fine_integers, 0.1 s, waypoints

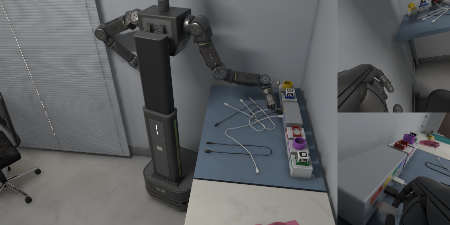R 226 -655 33, 16 -40 -90, -91 -41 2, 6, tips 15 25 91, 15 49 92, 6 38 52, -9 37 47, -19 35 42. L 132 222 75, -21 -27 -94, -79 62 0, 13, tips 14 -21 90, 15 -58 91, 6 -37 62, -8 -33 55, -18 -33 50. Base. Camera -1359 -989 1152, 66 48 -58, 54 -84 -9
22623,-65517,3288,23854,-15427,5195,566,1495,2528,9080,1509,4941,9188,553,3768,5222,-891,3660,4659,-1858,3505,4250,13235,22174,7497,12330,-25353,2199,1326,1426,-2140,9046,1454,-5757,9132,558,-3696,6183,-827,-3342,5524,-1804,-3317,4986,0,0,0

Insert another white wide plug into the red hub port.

22671,-65962,3288,23692,-15537,5181,0,1582,3521,8677,1707,4045,8695,551,3770,5215,-814,3590,4723,-1828,3503,4251,13146,22176,7558,12440,-25337,2212,1335,1431,-2172,9047,1456,-5712,9129,556,-3707,6137,-832,-3434,5526,-1749,-3322,4931,-5,24,1
